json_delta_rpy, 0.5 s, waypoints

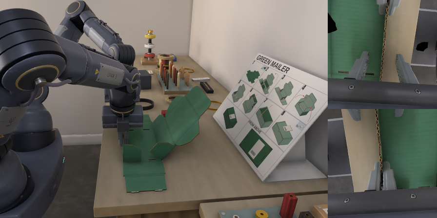R 380 -42 38, 0 25 -97, 100 -1 0, 3. L 381 49 54, 0 -26 -96, -100 1 0, 48. Base. Camera 372 -760 445, 16 91 -39, 99 -16 4

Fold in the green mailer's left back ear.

{"right": {"position": {"x": 0.7, "y": -0.8, "z": -5.6}, "rotation": {"roll": -0.1, "pitch": -0.3, "yaw": 0.0}, "grip": 0.00}, "left": {"position": {"x": 50.2, "y": 83.0, "z": 28.7}, "rotation": {"roll": 10.7, "pitch": 0.1, "yaw": 0.0}, "grip": 0.95}, "base": {"forward": -0.1, "left": 0.1, "turn_left": 0.0}}
